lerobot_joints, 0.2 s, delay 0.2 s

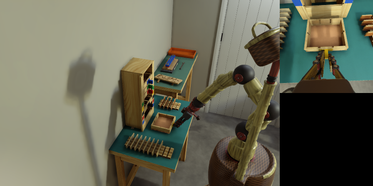R joints 10 -20 61 107 67 14 -90, 514 -24 45, 47 15 -87, 29 -96 -1, 13. Torso joints 70. Base. Camera -131 1192 1268, 53 -64 -56, -78 -62 -3
{"j1.pos": 10.5, "j2.pos": -20.1, "j3.pos": 60.7, "j4.pos": 106.9, "j5.pos": 66.8, "j6.pos": 14.4, "j7.pos": -89.9, "grip.pos": 10, "t1.pos": 70.1, "forward.pos": 0.0, "left.pos": 0.0, "turn_left.pos": 0.0}

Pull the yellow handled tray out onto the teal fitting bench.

{"j1.pos": 10.5, "j2.pos": -21.2, "j3.pos": 62.5, "j4.pos": 106.1, "j5.pos": 67.8, "j6.pos": 14.5, "j7.pos": -91.0, "grip.pos": 0, "t1.pos": 70.1, "forward.pos": -0.2, "left.pos": 0.2, "turn_left.pos": 0.0}
